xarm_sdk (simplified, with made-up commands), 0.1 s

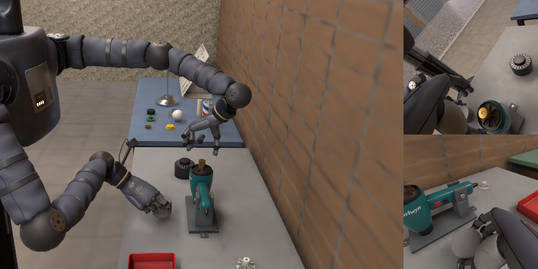R 444 34 58, 41 49 -77, 77 -64 0, 35, tips 15 12 124, 15 80 125, 6 45 63, -10 43 56, -22 41 51. L 556 127 210, 0 0 -100, 95 -31 0, 70, tips 15 -5 125, 24 -89 125, 6 -90 125, -10 -40 66, -22 -39 60. Camera 612 -1001 735, -5 92 -39, 100 8 5
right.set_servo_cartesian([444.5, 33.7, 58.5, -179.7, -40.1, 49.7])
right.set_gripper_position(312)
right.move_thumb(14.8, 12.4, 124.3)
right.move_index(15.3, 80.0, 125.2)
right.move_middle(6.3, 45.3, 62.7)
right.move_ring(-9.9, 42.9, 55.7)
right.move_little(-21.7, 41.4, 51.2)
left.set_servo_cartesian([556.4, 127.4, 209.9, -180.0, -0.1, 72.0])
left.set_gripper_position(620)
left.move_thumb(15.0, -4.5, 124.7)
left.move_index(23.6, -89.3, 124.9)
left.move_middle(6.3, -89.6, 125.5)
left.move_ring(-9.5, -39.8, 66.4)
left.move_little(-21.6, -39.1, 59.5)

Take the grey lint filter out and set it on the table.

right.set_servo_cartesian([444.7, 33.0, 40.4, -179.7, -40.0, 49.7])
right.set_gripper_position(178)
right.move_thumb(15.6, 31.1, 121.5)
right.move_index(16.9, 61.8, 122.4)
right.move_middle(6.3, 44.5, 62.4)
right.move_ring(-10.1, 42.8, 55.6)
right.move_little(-21.0, 40.5, 51.9)
left.set_servo_cartesian([556.7, 128.0, 209.8, -180.0, -0.1, 72.0])
left.set_gripper_position(622)
left.move_thumb(15.1, -4.1, 124.7)
left.move_index(23.8, -90.2, 125.2)
left.move_middle(7.0, -90.1, 125.5)
left.move_ring(-9.5, -39.8, 66.6)
left.move_little(-21.4, -39.2, 59.9)
